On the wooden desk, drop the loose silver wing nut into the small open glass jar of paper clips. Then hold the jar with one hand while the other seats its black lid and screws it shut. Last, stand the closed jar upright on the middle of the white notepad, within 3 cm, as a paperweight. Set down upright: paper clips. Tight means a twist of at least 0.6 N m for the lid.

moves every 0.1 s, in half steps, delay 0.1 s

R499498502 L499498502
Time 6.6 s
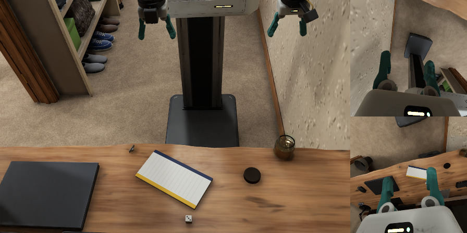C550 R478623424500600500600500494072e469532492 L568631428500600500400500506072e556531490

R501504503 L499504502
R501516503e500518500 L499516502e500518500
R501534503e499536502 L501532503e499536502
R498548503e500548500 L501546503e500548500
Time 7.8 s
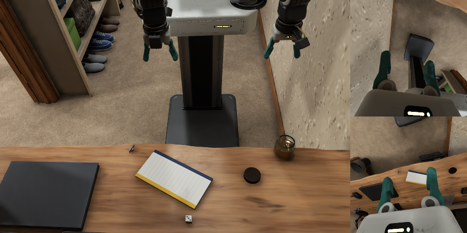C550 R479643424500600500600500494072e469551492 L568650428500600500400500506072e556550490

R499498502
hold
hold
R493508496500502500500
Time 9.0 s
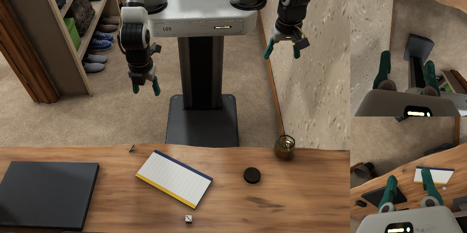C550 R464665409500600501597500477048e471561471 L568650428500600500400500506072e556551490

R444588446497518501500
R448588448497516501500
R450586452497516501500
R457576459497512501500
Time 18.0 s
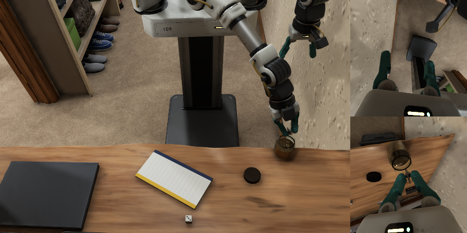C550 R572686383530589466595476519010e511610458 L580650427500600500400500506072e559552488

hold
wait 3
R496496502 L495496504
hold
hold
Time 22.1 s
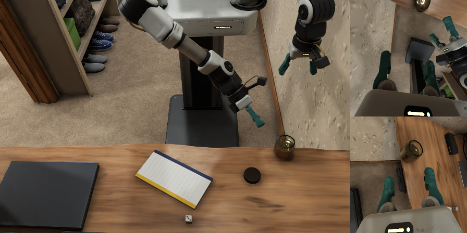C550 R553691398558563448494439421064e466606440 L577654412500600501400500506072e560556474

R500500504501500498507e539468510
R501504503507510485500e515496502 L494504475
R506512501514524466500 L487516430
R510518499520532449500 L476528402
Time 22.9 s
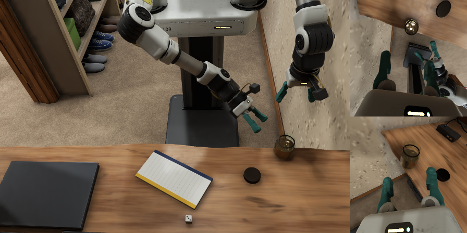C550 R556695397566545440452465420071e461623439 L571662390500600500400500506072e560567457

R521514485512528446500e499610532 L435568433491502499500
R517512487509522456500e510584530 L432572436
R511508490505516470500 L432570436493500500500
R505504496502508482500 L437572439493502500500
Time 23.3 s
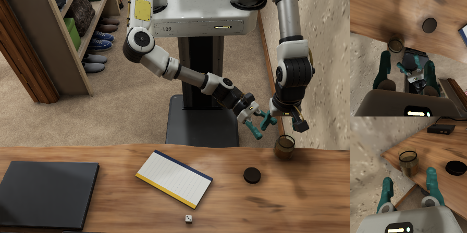C550 R561698394567527431429494430071e460644445 L559675376500600497400500507072e556581445

R503500499500504493500 L441572447493502500500
R499500502 L452570456
R499498502 L465562469
L477550481496500500500
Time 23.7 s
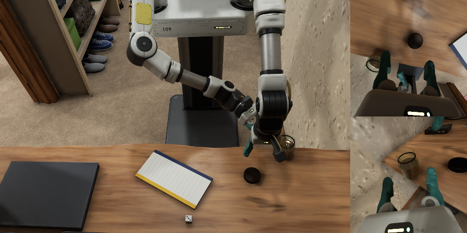C550 R562699394566523428426500433071e461648446 L547690365500600495400500508072e551598437

L486534489
L493518496497500501500
hold
hold
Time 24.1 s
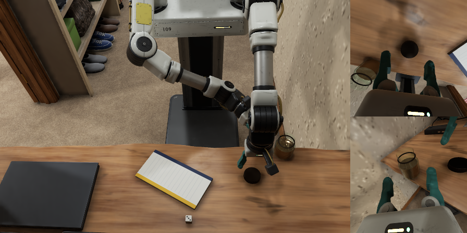C550 R562699394566523428426500433071e461649446 L544698362500600493400500508072e549608435

hold
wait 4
R502498501 L501496503
hold
hold
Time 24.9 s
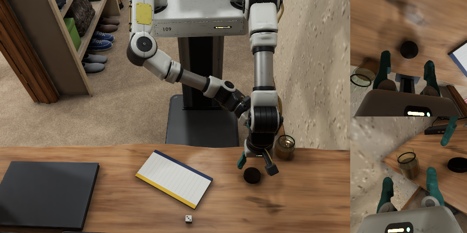C550 R562699393566523428426500433071e461649446 L544698362500600493400500508072e549608435

L499498502
hold
L499500502500500500497
R505502496 L499506502
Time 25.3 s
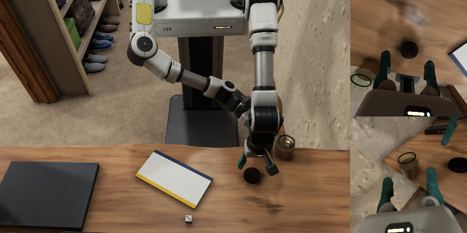C550 R562699393566523428426500433071e461649446 L544698362500600493400500508072e549608435

R511506486 L498514503
R521512473 L498526503
R531516465 L498538503
R533516462e561502505 L499540502
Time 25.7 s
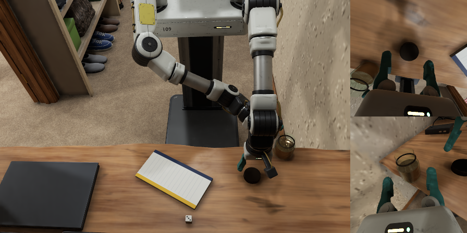C550 R564701390566523428426500432071e465650447 L544701362500600493400500508069e549610434

R533512462e565494505 L498538503499500502493
R530506467e560496507 L498532503
R526502474e550500510 L498526503
R515498483 L499516502
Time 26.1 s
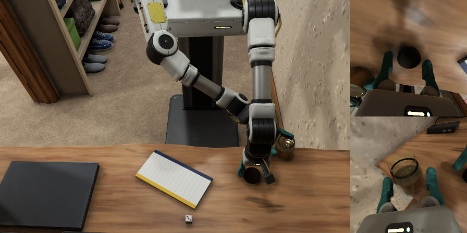C550 R572704382566523428426500432071e477650448 L544710362499600493400499508062e549618434

R508496491 L499508502
hold
R500498500498500499500 L499500502
R499498502498500499460 L499498502498500499460
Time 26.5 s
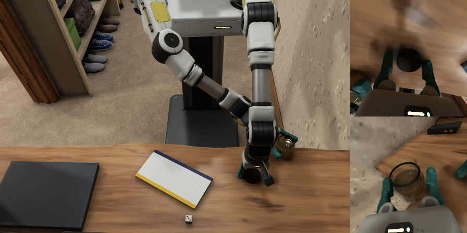C550 R574704380566523428426500432071e482650449 L544712362499600493400499508062e549621434

R499498502500500500460 L498498503498500499460
R499496502500500500460 L498496503500500500460
L500496504500500500460
R498496503500500500460 L501498503500500500490
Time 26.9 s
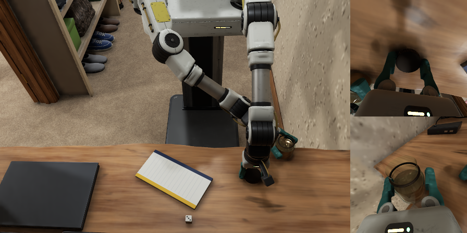C550 R574704380566522428426500432062e482650449 L544712362499600493400500507049e549620434

R498498503500500500490 L499498502500500500490
R499498502500500500490 L498498503500500500490
R499498502500500500490
hold
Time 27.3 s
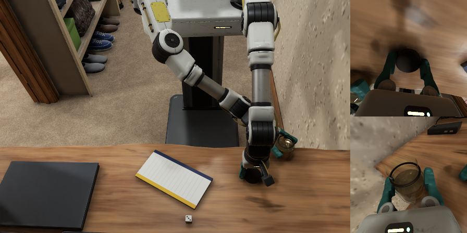C550 R574704380566522428426500432062e482650449 L544712362499600493400500507049e549621434

hold
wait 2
L501488503
L501480503500496500500
L500466504501484498500
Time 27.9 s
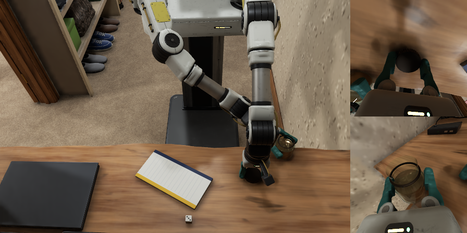C550 R574704380566522428426500432062e482650449 L544711362499600493400500507049e549620434

L500458507501472498500
L501450510500454500500
L504450512500436500500
L505450515501426498500
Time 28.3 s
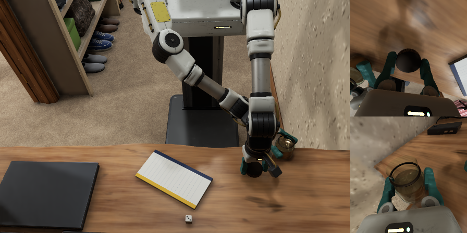C550 R574704380566522428426500432062e482650450 L544703363501600493402500483049e548612434

R496496502 L505452515501422498500
R496494502 L505452518500420500500
R494488501 L506452520500418500500
R489480503 L508452521500418500500
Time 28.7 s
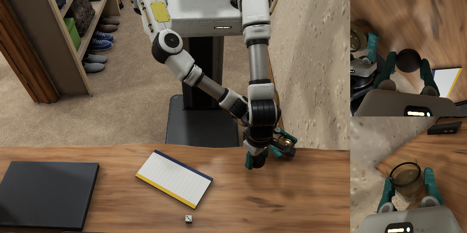C550 R574704380566523428426500432062e482650449 L545693366505600494425500434049e544602436

R479474503500502500500 L508454524501418498500
R468472506500504500500 L506456525501420498500
R457474504498506499500 L507460526500420500500
R450480504498506499500 L509468527500420500500
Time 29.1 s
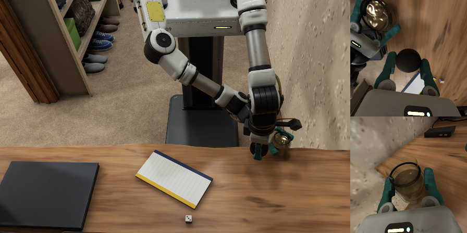C550 R569699380564523427425500434062e476647447 L547685370507600498473500404049e540594440

R446486504500508500500 L510476530500420500500
R448488503500508500500 L510484532500420500500
R457492504501506498500 L511490535500420500500
R469494504500504500500 L513496536501424498500
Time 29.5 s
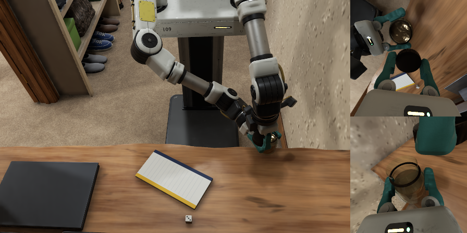C550 R559697381561523424422500438062e465645445 L549681376507600502529500404049e538589442

R480494502498504499500 L512498534501432498500
R490496501 L511504531500444500500
L509506527500456500500
L508504521500470500500
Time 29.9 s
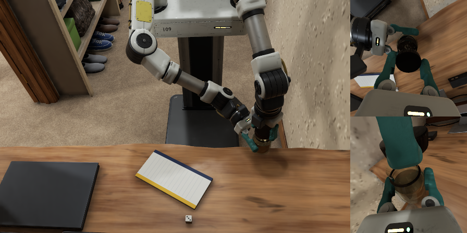C550 R555697381559522422420500439062e461645445 L552681382505600505568500426049e536586445

L505502515500484500500
L499502509500494500500
hold
hold
